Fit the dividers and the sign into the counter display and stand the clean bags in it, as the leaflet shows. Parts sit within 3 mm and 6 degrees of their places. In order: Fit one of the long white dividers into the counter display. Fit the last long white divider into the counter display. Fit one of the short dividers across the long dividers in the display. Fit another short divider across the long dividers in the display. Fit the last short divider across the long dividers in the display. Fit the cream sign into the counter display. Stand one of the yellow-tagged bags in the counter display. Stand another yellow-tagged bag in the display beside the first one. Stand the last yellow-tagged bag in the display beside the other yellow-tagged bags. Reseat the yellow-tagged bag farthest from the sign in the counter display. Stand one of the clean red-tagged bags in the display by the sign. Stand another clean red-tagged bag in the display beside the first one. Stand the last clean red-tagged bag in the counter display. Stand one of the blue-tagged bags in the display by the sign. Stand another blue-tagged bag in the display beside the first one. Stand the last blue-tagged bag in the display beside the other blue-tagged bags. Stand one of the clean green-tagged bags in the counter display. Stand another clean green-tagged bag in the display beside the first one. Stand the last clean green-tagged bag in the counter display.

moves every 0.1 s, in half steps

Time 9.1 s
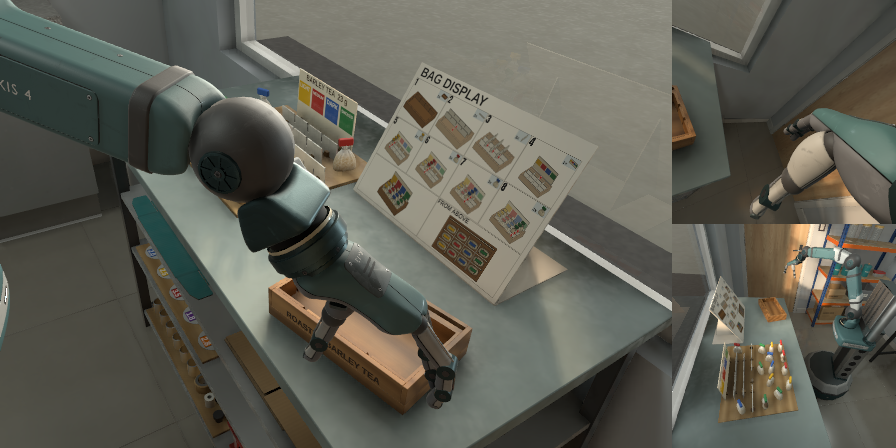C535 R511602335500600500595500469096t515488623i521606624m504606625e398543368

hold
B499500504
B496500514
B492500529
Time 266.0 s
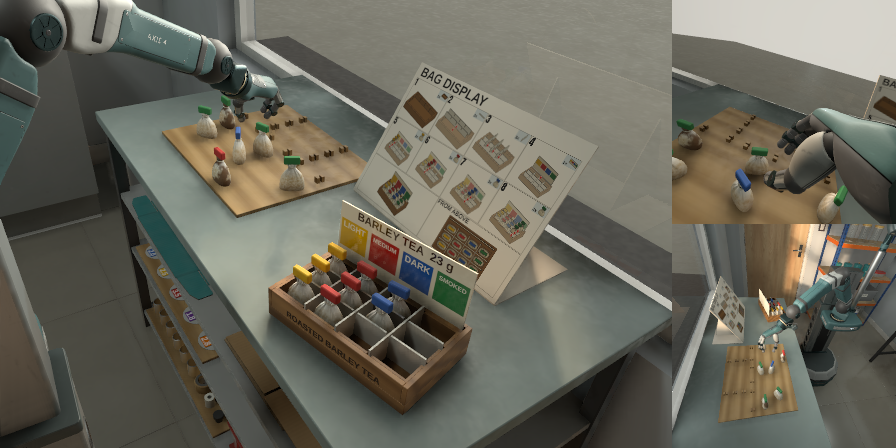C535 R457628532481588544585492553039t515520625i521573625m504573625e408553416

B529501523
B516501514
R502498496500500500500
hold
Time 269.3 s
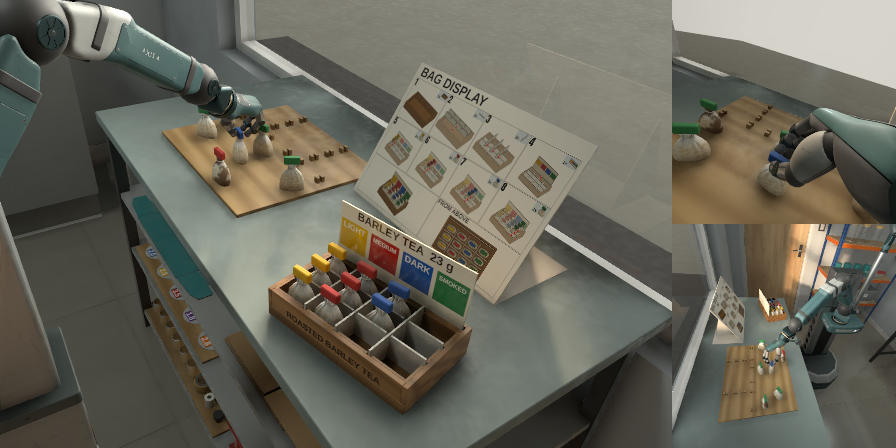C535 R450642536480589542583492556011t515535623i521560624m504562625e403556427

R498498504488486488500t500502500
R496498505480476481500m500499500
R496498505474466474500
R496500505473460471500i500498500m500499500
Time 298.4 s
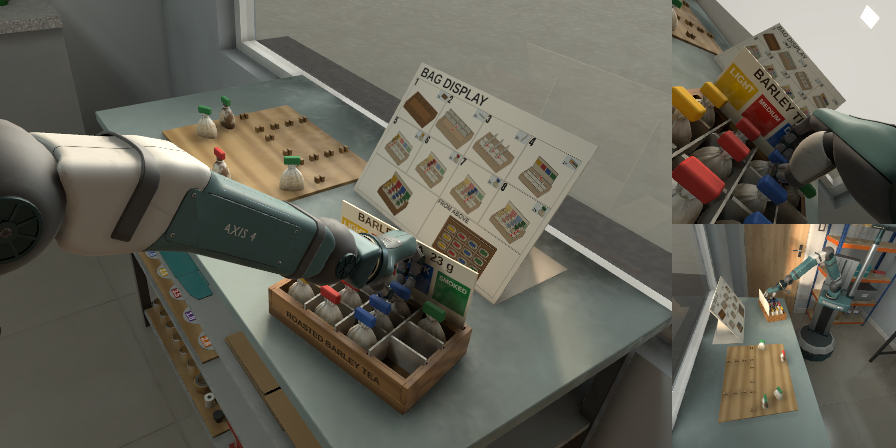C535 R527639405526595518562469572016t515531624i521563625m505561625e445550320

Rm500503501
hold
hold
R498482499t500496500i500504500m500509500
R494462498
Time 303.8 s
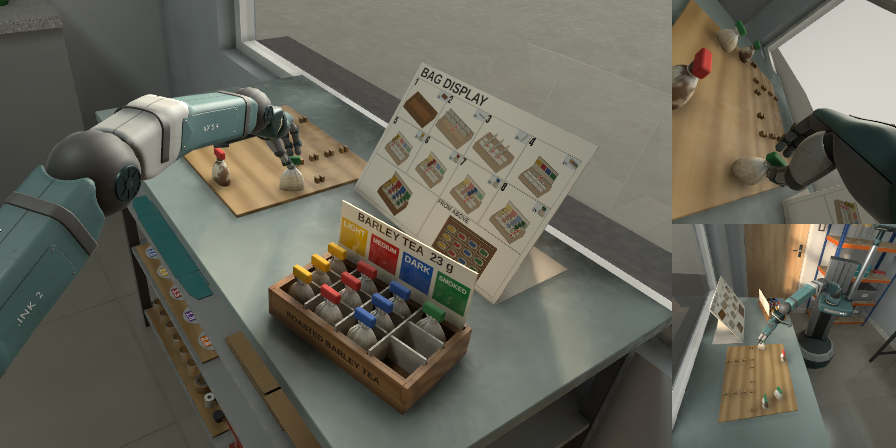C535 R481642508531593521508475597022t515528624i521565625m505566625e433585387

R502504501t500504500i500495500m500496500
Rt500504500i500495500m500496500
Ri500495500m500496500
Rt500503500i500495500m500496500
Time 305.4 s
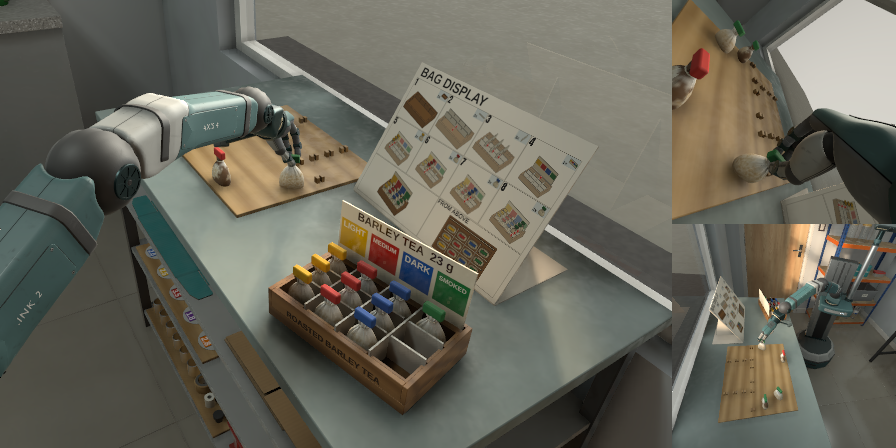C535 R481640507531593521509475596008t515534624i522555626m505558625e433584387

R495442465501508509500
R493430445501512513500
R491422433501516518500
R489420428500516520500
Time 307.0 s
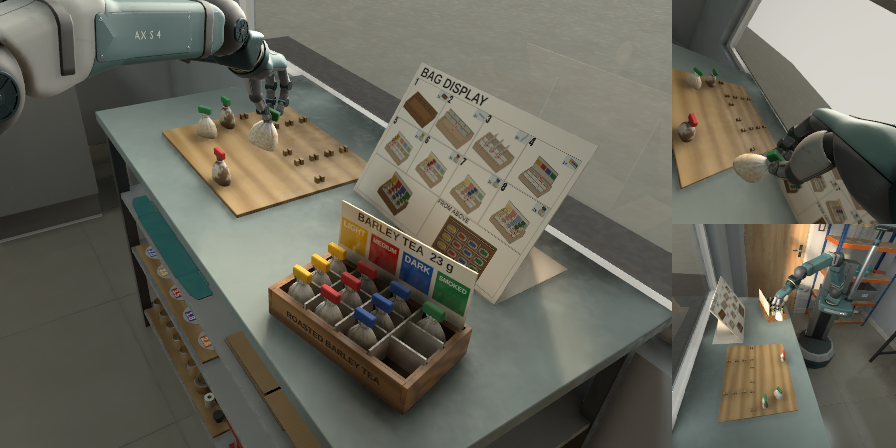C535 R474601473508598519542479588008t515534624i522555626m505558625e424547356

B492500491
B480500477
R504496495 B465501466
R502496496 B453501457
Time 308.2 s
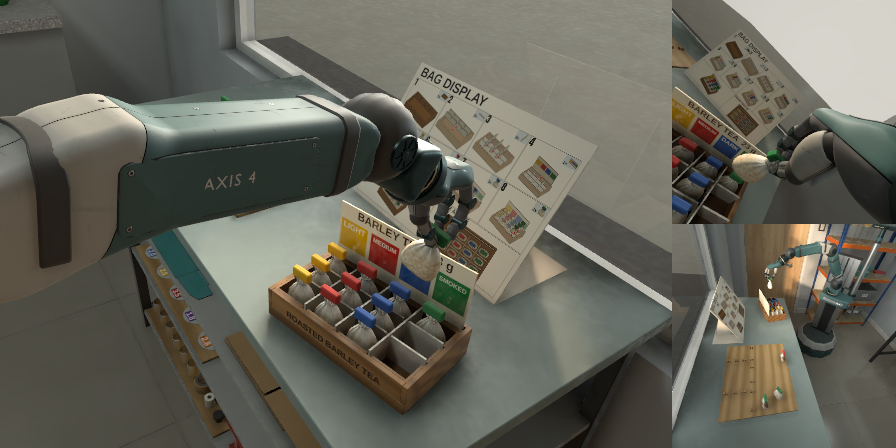C535 R533600387515598515572479566008t515534624i522555626m505559625e443547298

R498502506
R499502502
hold
hold
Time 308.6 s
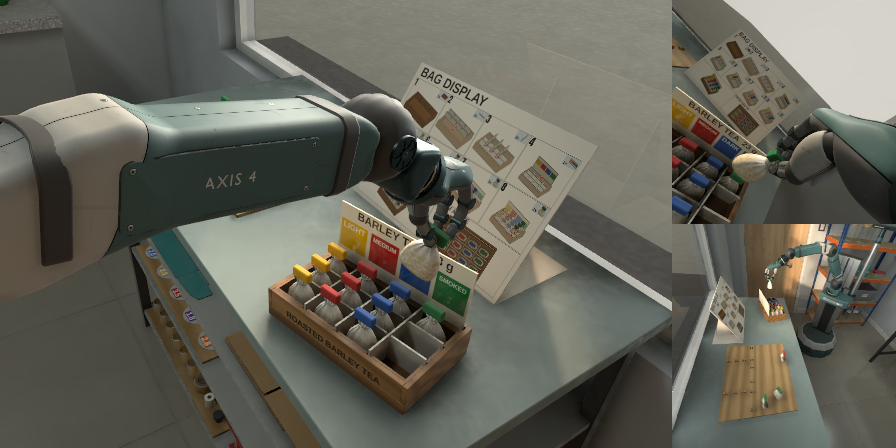C535 R533601388515598515572479567008t515534624i522555626m505559625e443547298

hold
hold
hold
hold
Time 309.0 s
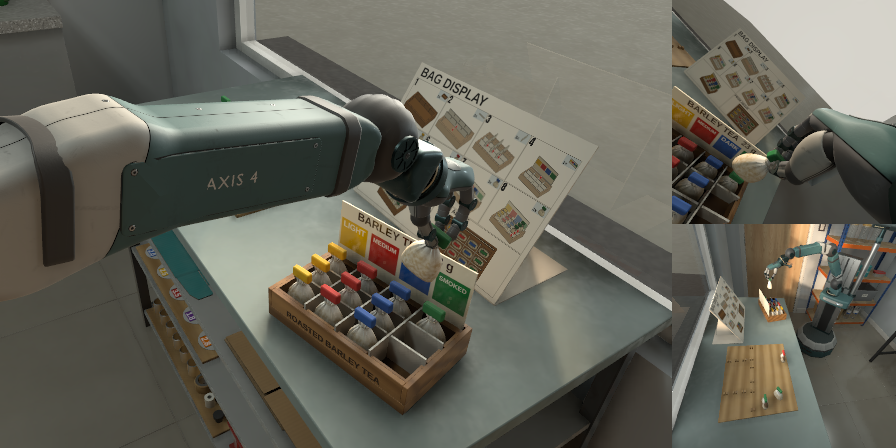C535 R534601388515598514572479566008t515534624i522555626m505559625e443547298

R507502479499502497500 B500500500
R514506456497504497500
R521510429496506494500
R527512409495506491500
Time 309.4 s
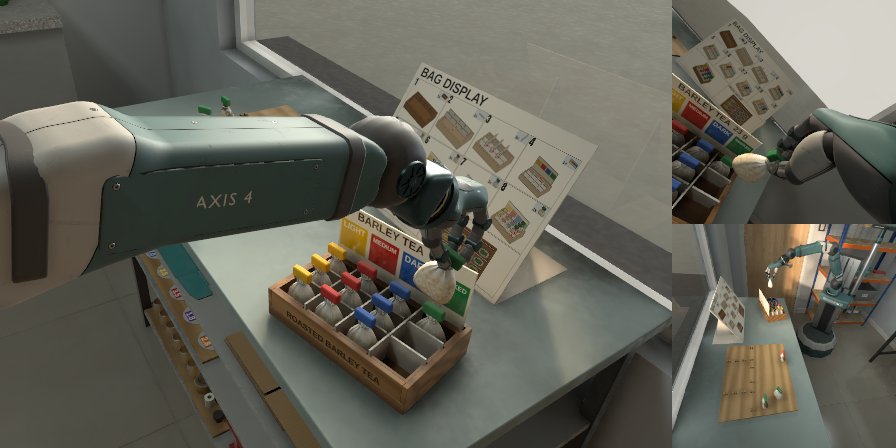C535 R537603377519598512573478565008t515534624i522555626m505559625e442545294

R526514396493506491500
R525516393493508491500
R521516392492508492500
R518516390490508492500
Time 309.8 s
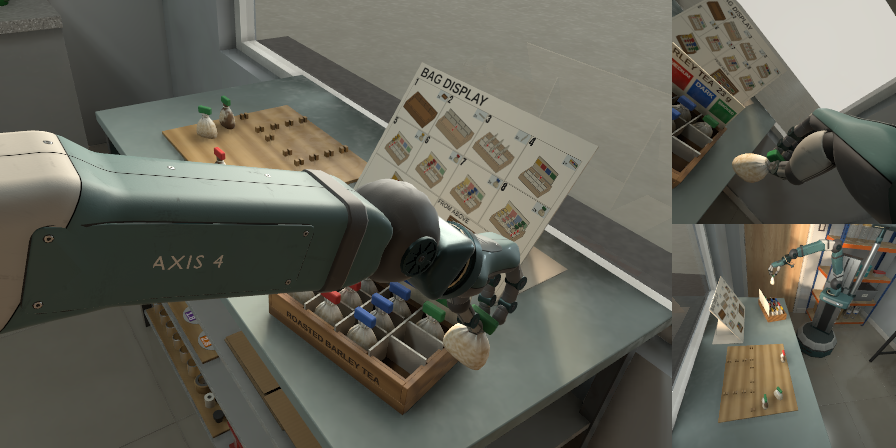C535 R542606354526596506575476562008t515534624i522555626m505559625e438540285

R512516388490508492500
R508516388490508492500
R504516391490508492500
R500516396490508492500
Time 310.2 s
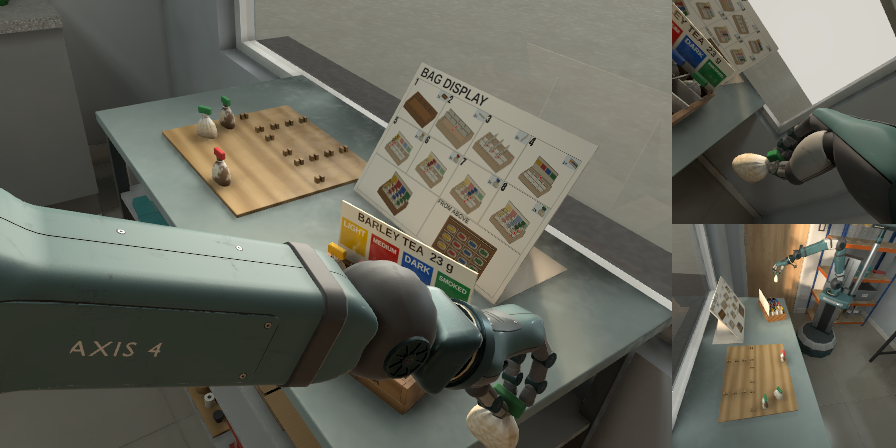C535 R543609331532595498577475559008t515534624i522555626m505559625e432537277

R499512415492506494500
R499508441493504497500
R500504470496502498500
hold
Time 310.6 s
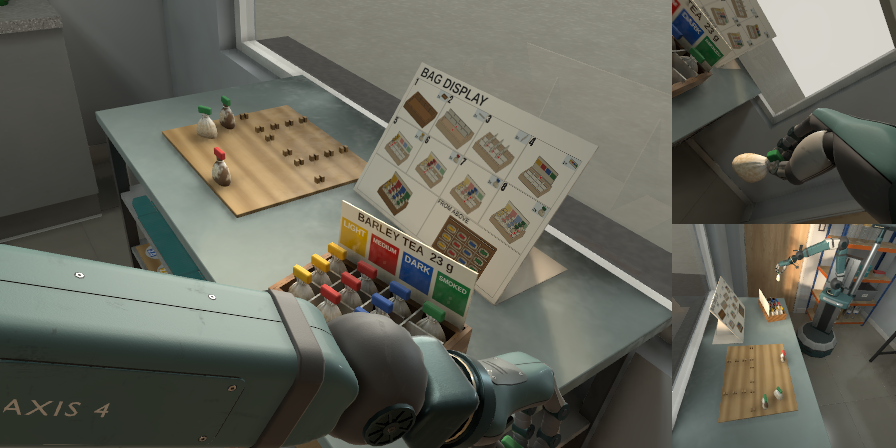C535 R543611321535594494578475558008t515534624i522555626m505559625e428536274

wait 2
R501500498
hold
R501500498
R501500498500500500500
hold
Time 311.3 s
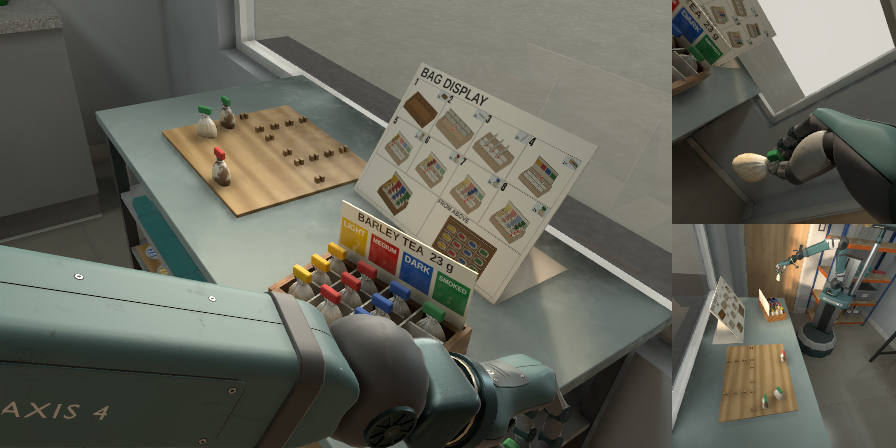C535 R543611320535594494578475557008t515534624i522555626m505559625e428536273

hold
B501500501
B507500507
B519500518
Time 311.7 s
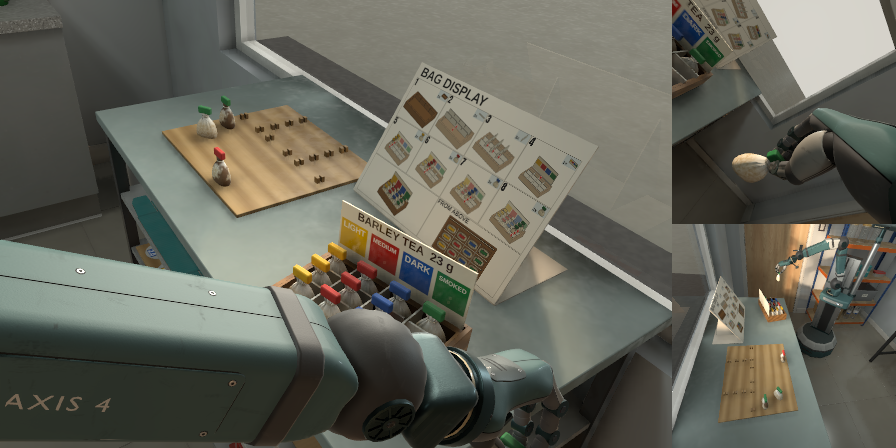C535 R542611323535594494577475558008t515534624i522555626m505559625e428536275

B534501531
R500502506 B546502543
B555503551
B559503555
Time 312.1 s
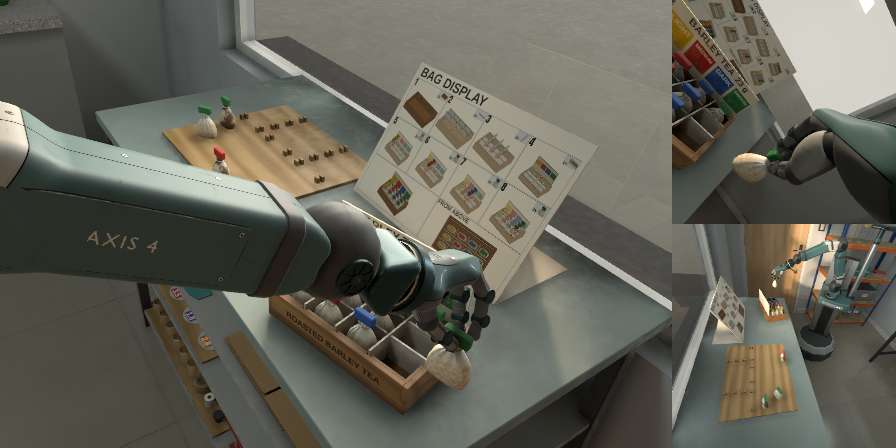C535 R534611361535594499569475568008t515534624i522555626m505559625e427536295

B561503556
B560503555
B555503550
B547502542
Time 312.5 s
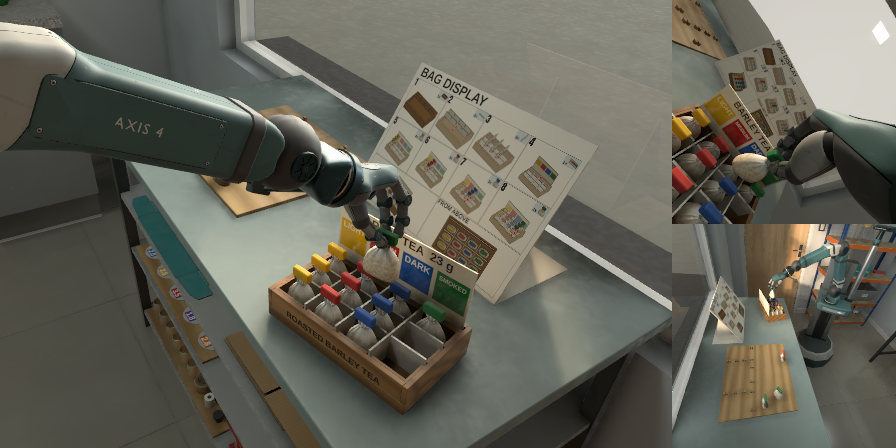C535 R517611405535594504557475578008t515534624i522555626m505559625e422536323

B535501531
R501498498 B521501518
R502498496
R502498496
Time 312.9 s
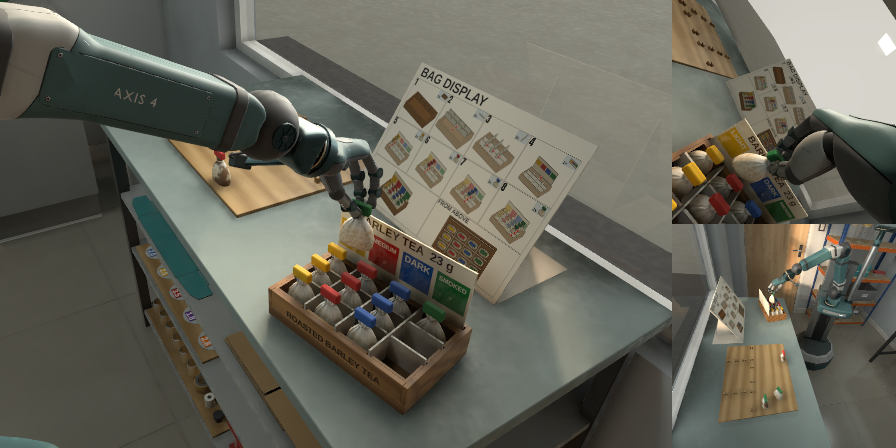C535 R512611417535594506554475581008t515534624i522555626m505559625e419536334

Rt502508498i499495498m500498499
hold
hold
hold
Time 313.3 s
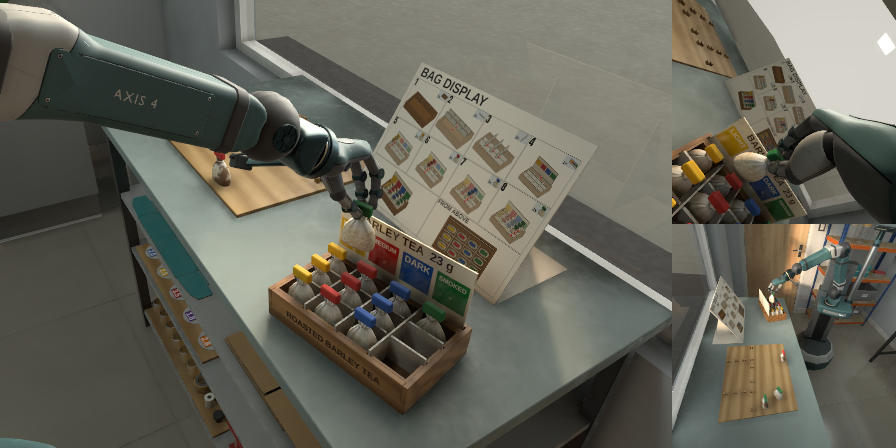C535 R512611417535594506554475581008t516534624i521556626m504558625e419536334

R513502484500504500500
R530504465500510500500
R548506442500516500500
R560508423500520500500
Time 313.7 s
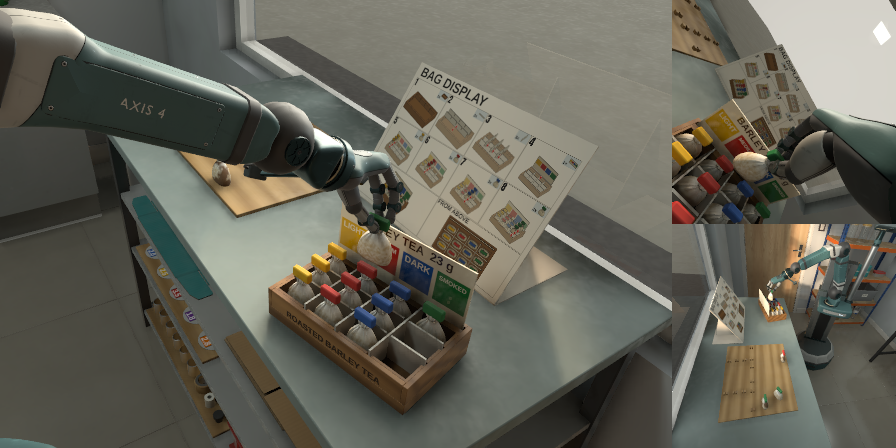C535 R519612408535594503560475576008t516534624i521556626m504558625e420536333

R563508411500522500500
R560512408500522500500
R552532416500520500500
R542552431500516500500
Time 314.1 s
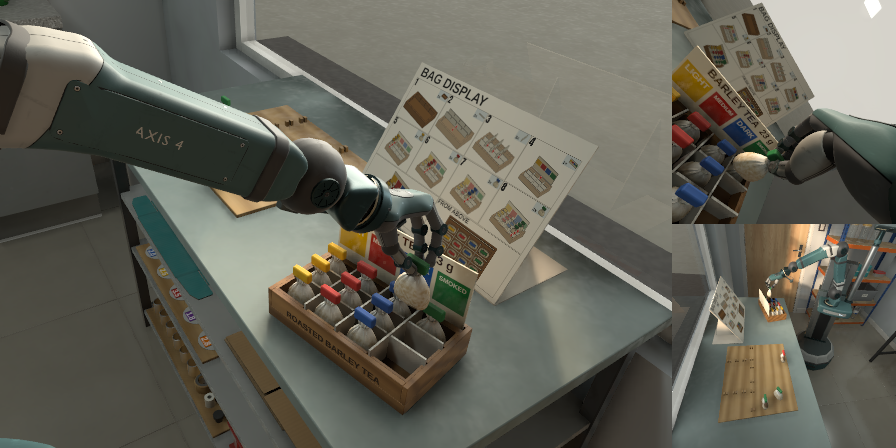C535 R530617390534594498571475566008t516534624i521556626m504558625e423536331

R524556458
R510546482
R502528494
hold
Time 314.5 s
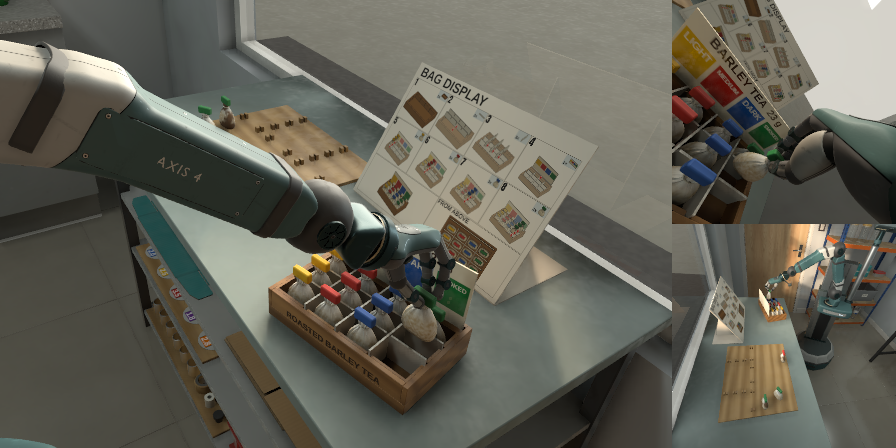C535 R533625387535594497573475564008t516534624i521556626m504558625e428537332

R499500497500500500500t500507498
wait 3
R500500500
hold
hold
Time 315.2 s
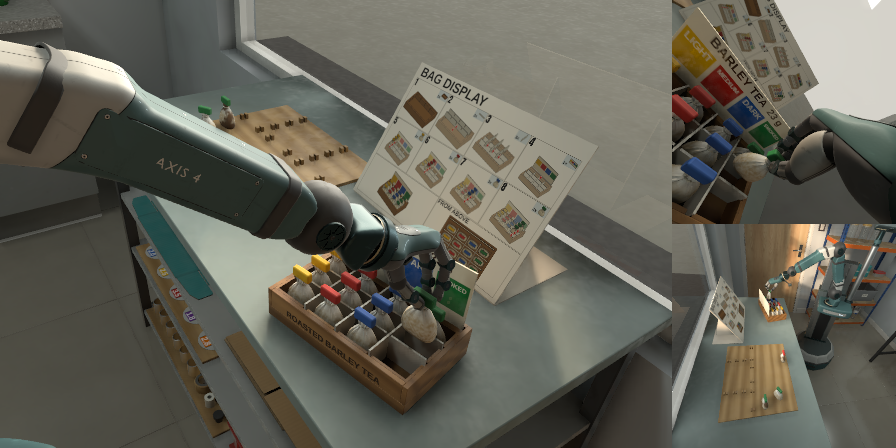C535 R532625387535594497573475564008t516534624i521555626m504558625e428537332

R502510501496498505500
R504522500492498510500
R504540500494498508500
R503552499
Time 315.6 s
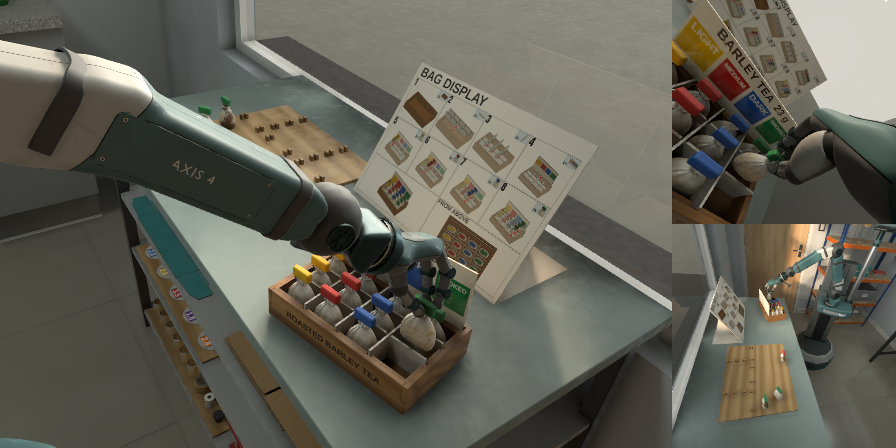C535 R533630386530595494573481566008t516534624i521555626m504558625e431538334

R500552500499500502500
R500540500t500506499i499496499
R500522500t500502500i500499500m500499500
Rt500499500i500501500m500501500
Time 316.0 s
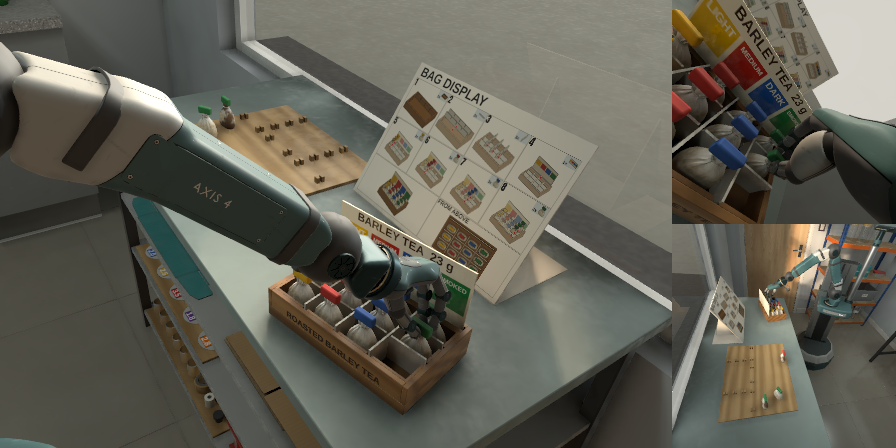C535 R533638386530595493573482566008t515534625i521556626m504558625e435540336

R498502499t500497500i500503500m500504500
Rt500495500i500505500m500506500
Ri500504500m500504500
Rt500498500i500506500
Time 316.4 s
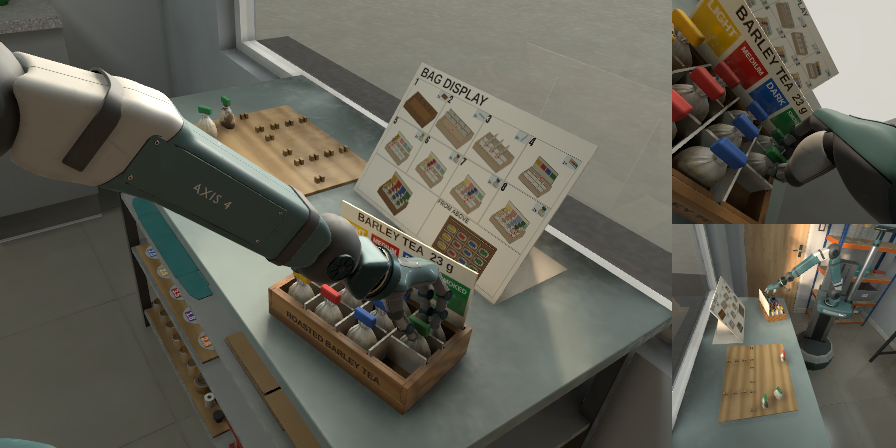C535 R533639386530595493573482566017t515530625i521560626m504563625e435540336

hold
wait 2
Ri500500499
hold
hold
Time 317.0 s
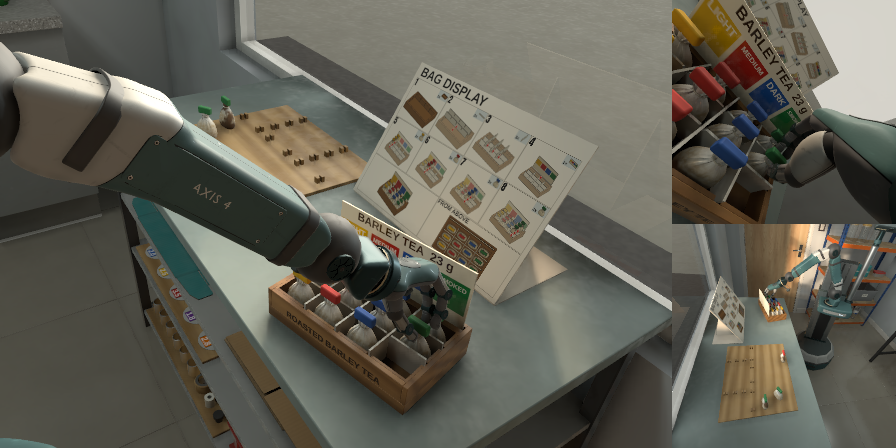C535 R533639386530595493573482566019t515529625i521564625m504564625e435540336

hold
R497482501t500495499i500506500m500506500
R493462501t500493499i500508500m500508500
R492446503500498500500t500493500
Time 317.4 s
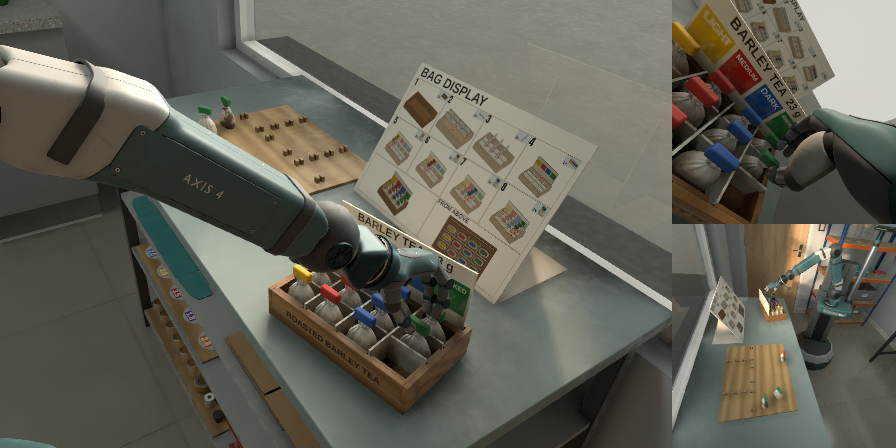C535 R532635386530595494573482566027t515526624i521568625m504568625e433539335

R495436502
R499420502
R501410507
R511426535500496500500
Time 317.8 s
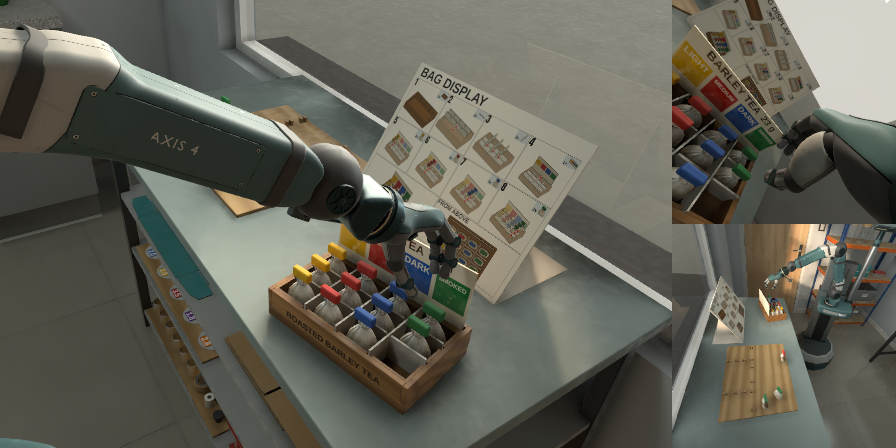C535 R532616388530595494572482566035t515522625i521572625m504571625e426537332

R522454566502492501500
R529488586501490503500
R527512596502490501500
R524524599502488501500
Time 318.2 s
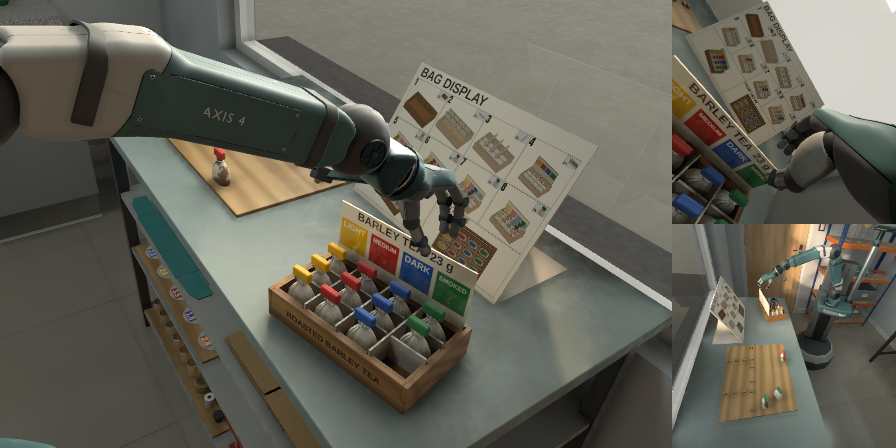C535 R538615406529596497568482572035t515522625i521572625m504571625e434540339

R520526602502488501500
R515526604502488501500
R511526604502490501500
R509524603502490501500
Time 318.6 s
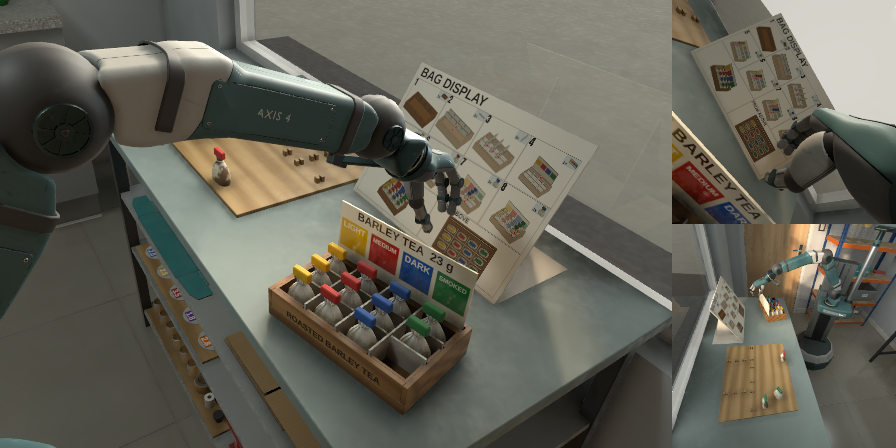C535 R541620428527596499562483577035t515522625i521572625m504571625e444548350

R506524604503490499500
R501524607503490499500
R497524605502490501500
R496524602502490501500
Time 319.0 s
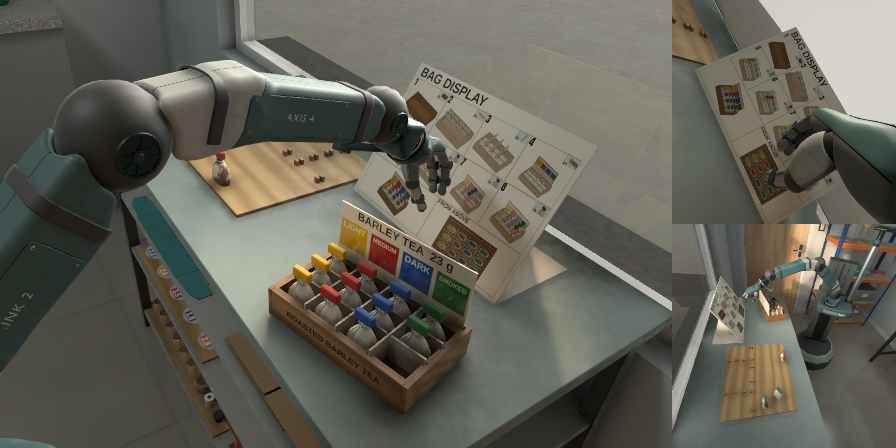C535 R542625450526597502556483581035t515522625i521572625m504571625e451560363

R492522596503490499500
R492518577503492499500
R494512552
R496506526502498501500
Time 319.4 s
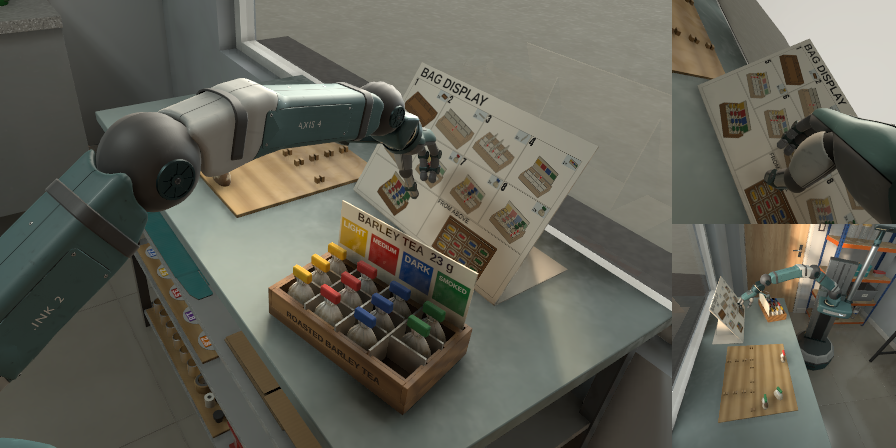C535 R541628464525597504552483584035t515522625i521572625m504571625e454572372

hold
R499498502
hold
B501500501
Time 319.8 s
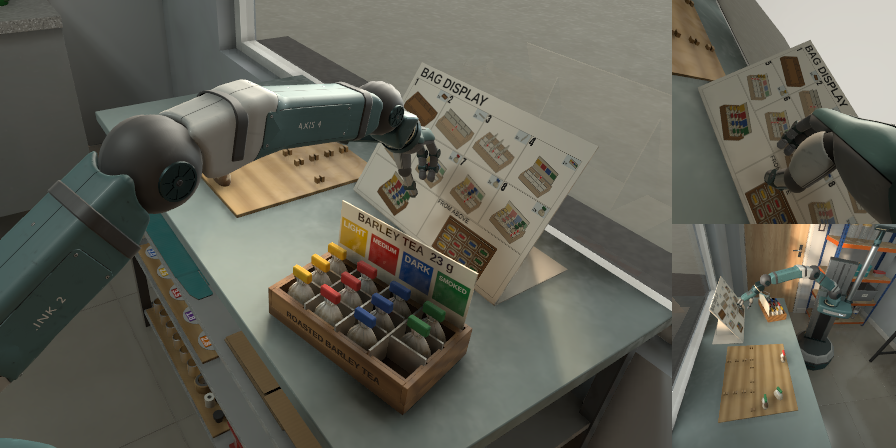C535 R541628465525597504552483584035t515522625i521572625m504571625e455572373

B507500507
B518500519
R496502505 B531501531
B542501538
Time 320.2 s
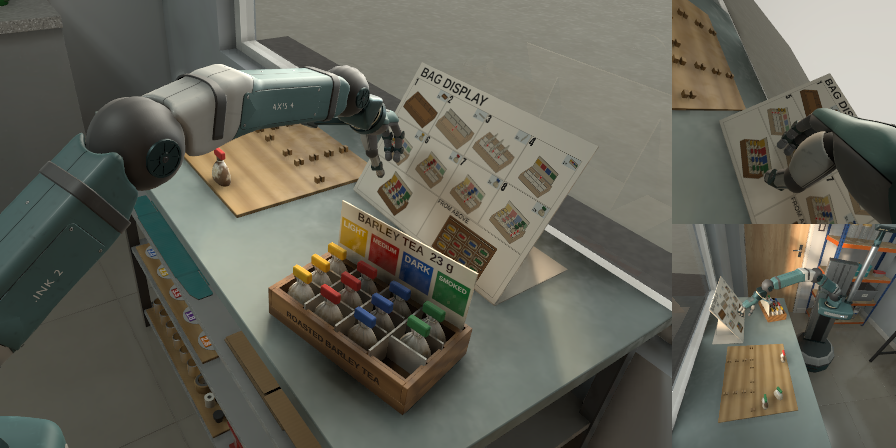C535 R523628486525597507544483588035t515522625i521572625m504571625e448572383

R499500502 B552501547
B558502557
R497500503 B562502565
B564503567
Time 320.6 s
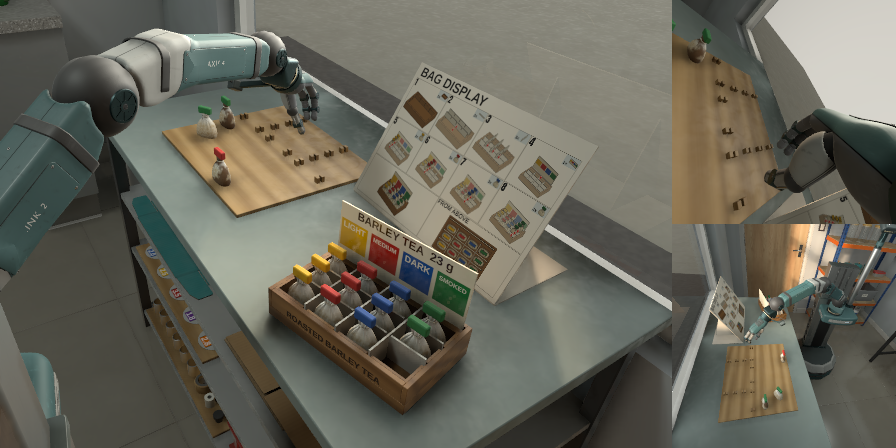C535 R481628529523597511527483595035t515522625i521572625m504571625e427572413

B562502565
B557502561
B549501554
B539501545
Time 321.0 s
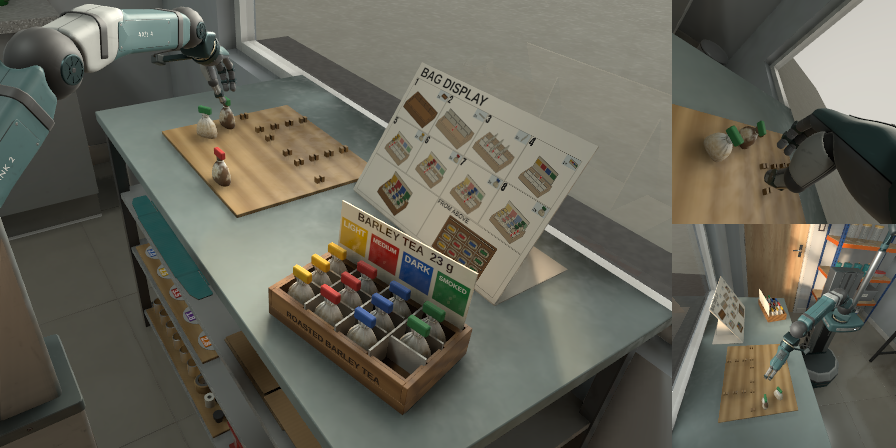C535 R435628561521597515510483598035t515522625i521572625m504571625e401572438

R503498497 B527500532
B515500518
R503498497
R503498499
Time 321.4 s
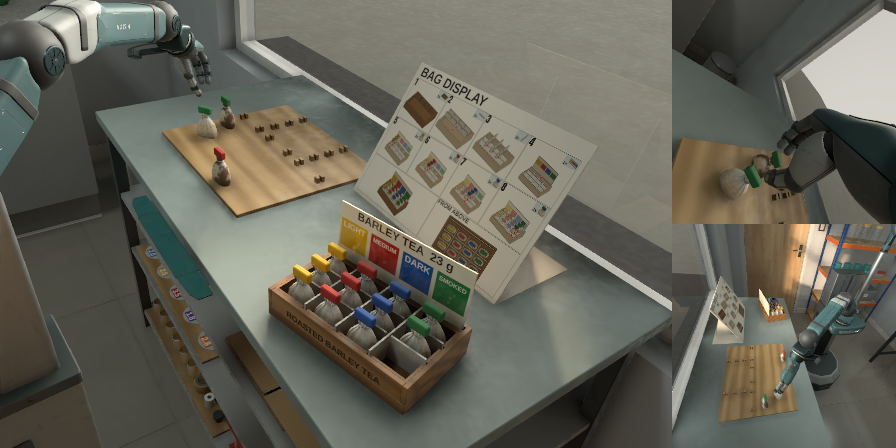C535 R424628567520597516506483598035t515522625i521572625m504571625e391572445

hold
hold
hold
hold
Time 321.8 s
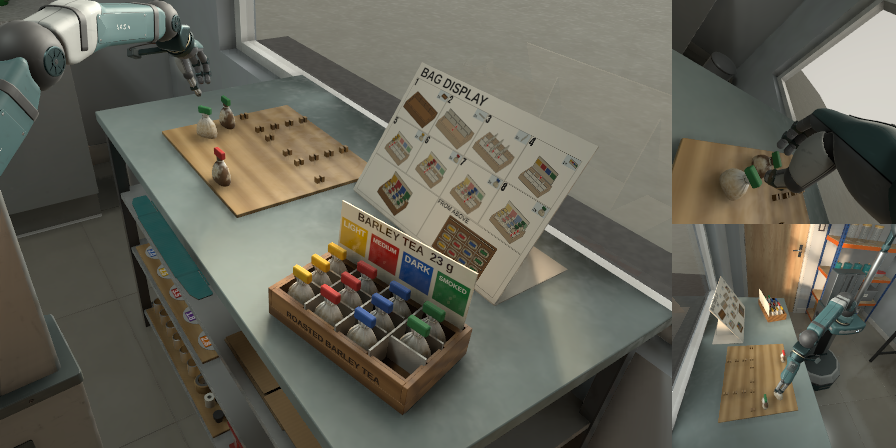C535 R423628567520597516506483598035t515522625i521572625m504571625e391572445

hold
hold
hold
R499502493
R497506486
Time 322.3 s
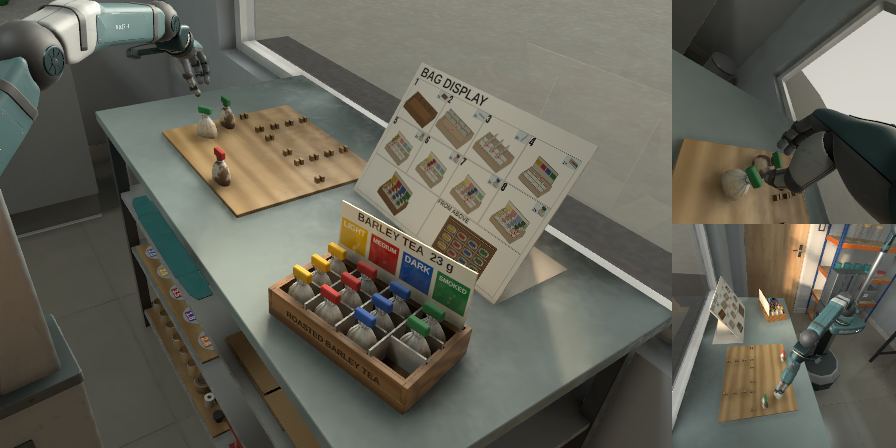C535 R423628567520597516506483598035t515522625i521572625m504571625e391572445

R498506484
R497506486
hold
R499500497
